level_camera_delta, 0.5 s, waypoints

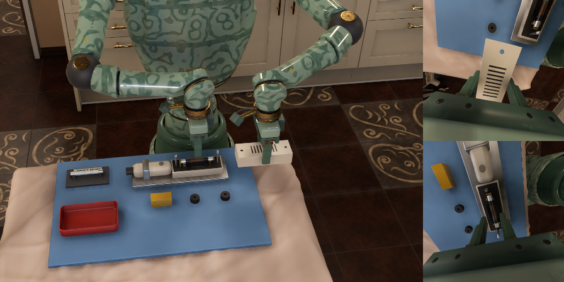R -37 1070 1231, -1 100 -1, -13 1 99, 28. L 142 1031 1173, -1 100 1, -13 -1 99, 56. Base. Camera 1949, 0 65 76, 100 0 0

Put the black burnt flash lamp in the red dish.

R500527500500500500496 L499499500499499499495 B500500500
